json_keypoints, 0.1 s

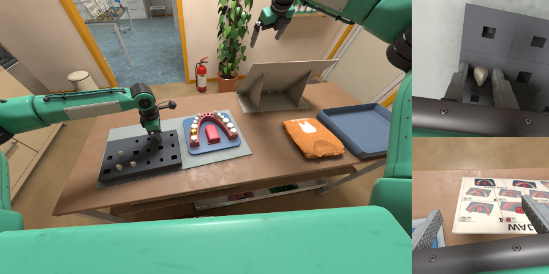R 821 -307 341, 42 -4 -91, 23 -96 15, 110. L 542 184 60, 1 0 -100, -98 -18 -1, 33. Base. Camera 131 -5 547, 62 -4 -78, -6 -100 0
{"right": {"points": [769.9, -302.4, 449.7, 806.0, -244.9, 331.3, 835.3, -370.0, 350.8]}, "left": {"points": [540.6, 184.0, 179.7, 515.4, 178.7, 59.5, 568.0, 188.4, 60.0]}, "base": [0.0, 0.0, 0.000]}

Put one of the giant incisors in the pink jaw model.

{"right": {"points": [769.9, -302.3, 449.7, 805.9, -244.9, 331.3, 835.3, -370.0, 350.9]}, "left": {"points": [540.4, 183.9, 179.7, 531.6, 181.5, 59.6, 551.7, 185.3, 59.8]}}
